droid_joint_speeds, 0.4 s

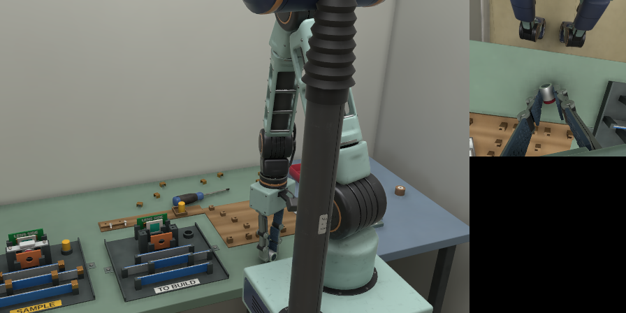R joints -15 20 -16 145 17 17 -39, 309 2 29, 0 -1 -100, -39 92 -1, 24. Torso joints 382. Base. Camera -694 529 803, 83 -36 -43, -38 -92 3

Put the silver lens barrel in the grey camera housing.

[-0.13, -0.13, -0.11, -0.02, -0.15, 0.15, 0.09, 1.00, 0.000, 0.000, 0.000, 0.000]
